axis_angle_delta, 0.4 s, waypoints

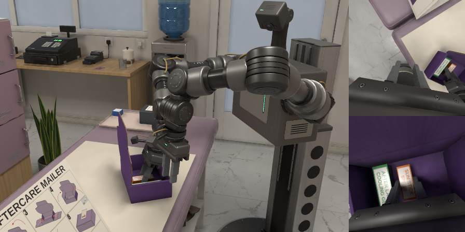R 577 -8 38, 38 -1 -93, -1 -100 0, 33. L 555 264 197, 9 0 -100, 25 -97 3, 34. Base. Camera 822 1138 736, -29 -89 -36, -95 30 1

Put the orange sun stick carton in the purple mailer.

right position: 0.0 -0.1 0.0; gripper: 4.4
left position: 0.0 0.0 0.0
base: 0.0 0.0 0.0
